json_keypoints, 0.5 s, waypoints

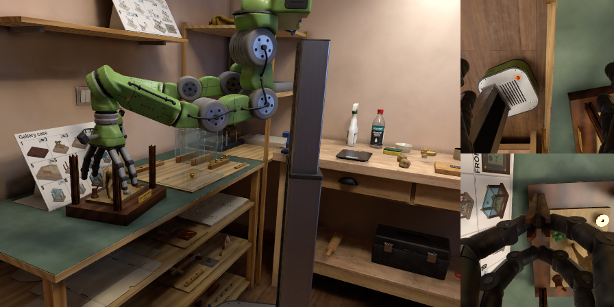R 636 -29 1020, 0 -8 -100, -98 18 -2, 13, tips 18 -13 145, 18 16 145, -18 5 146, -18 -5 146. L 439 450 1046, 0 0 -100, 92 -39 0, 126, tips 18 74 147, 18 -74 147, -18 -74 147, -18 74 147. Base. Camera 20 1378 1356, 10 -97 -23, -99 -11 4
{"right": {"points": [636.1, -19.1, 1139.3, 652.5, -32.1, 1020.0, 619.9, -26.2, 1019.4], "thumb": [18.2, -12.8, 145.2], "index": [18.4, 16.2, 145.2], "middle": [-18.4, 4.8, 145.8], "ring": [-18.4, -5.0, 145.7]}, "left": {"points": [439.3, 450.3, 1165.8, 506.1, 421.3, 1045.6, 371.8, 478.8, 1045.9], "thumb": [18.4, 74.0, 146.6], "index": [18.4, -74.1, 146.5], "middle": [-18.4, -74.1, 146.5], "ring": [-18.4, 74.1, 146.5]}, "base": [0.0, 0.0, 0.000]}

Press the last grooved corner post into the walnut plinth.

{"right": {"points": [637.3, -20.5, 1137.1, 658.6, -33.8, 1017.9, 617.5, -26.6, 1017.1], "thumb": [18.2, -18.1, 145.2], "index": [18.4, 21.4, 146.0], "middle": [-18.4, 11.4, 146.2], "ring": [-18.4, -11.6, 146.1]}, "left": {"points": [440.0, 450.0, 1165.5, 506.7, 421.1, 1045.3, 372.4, 478.6, 1045.6]}, "base": [0.2, 0.7, 0.000]}
